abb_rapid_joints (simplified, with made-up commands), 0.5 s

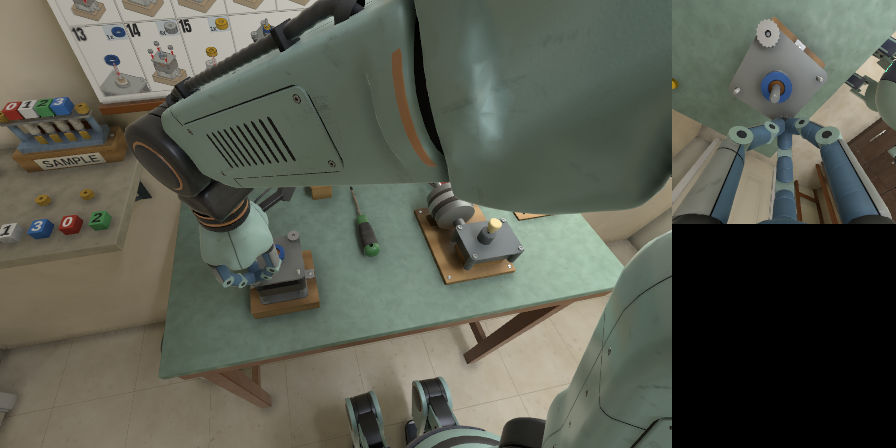R joints -44 4 108 -9 60 -138, 295 277 140, 0 -1 -100, -99 -11 0, 0, tips 0 -6 147, 7 5 147, -7 5 147. Torso joints 150. Base. Camera 54 196 571, 57 -12 -81, -20 -98 0
MoveAbsJ [-44.5,3.8,108.3,-9.4,60.3,-137.9], v10, fine, tool0;
g_MoveTo 0.0;
Set_thumb [0.0,-6.3,146.8];
Set_index [6.5,4.9,146.9];
Set_middle [-6.5,4.9,146.8];
Set_torso [150.1];
Set_base [0.0,0.0,0.0];

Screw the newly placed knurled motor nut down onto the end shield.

MoveAbsJ [-44.3,4.5,109.0,-9.5,58.9,-138.5], v10, fine, tool0;
Set_thumb [0.0,-3.3,144.0];
Set_index [1.5,2.6,144.1];
Set_middle [-1.7,1.7,144.6];
